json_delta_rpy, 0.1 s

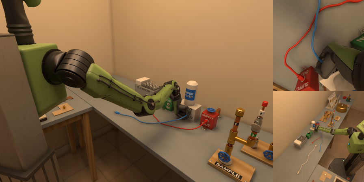R 492 -605 43, -16 -90 -40, 22 36 -91, 0, tips 19 40 103, 19 54 105, 6 45 62, -10 43 55. Base. Camera -377 -497 567, 89 24 -40, 26 -97 0

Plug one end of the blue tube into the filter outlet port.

{"arm": {"position": {"x": 0.0, "y": -1.1, "z": 1.4}}}
